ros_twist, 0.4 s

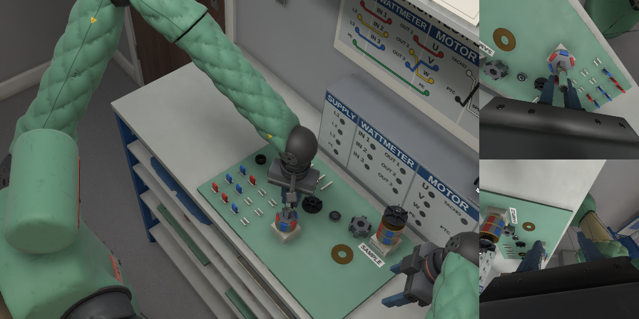R 618 -424 211, -27 37 -89, -81 -59 0, 68. L 600 -97 130, 0 0 -100, -59 81 0, 18. Camera 94 -678 1246, 33 53 -78, 85 -53 0

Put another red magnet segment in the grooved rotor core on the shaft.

right_twist: {linear: {x: -0.001, y: -0.001, z: 0.000}, angular: {x: 0.00, y: 0.00, z: 0.00}}
right_gripper: {position: 0.068}
left_twist: {linear: {x: -0.001, y: -0.001, z: -0.006}, angular: {x: -0.01, y: 0.01, z: 0.00}}
left_gripper: {position: 0.016}
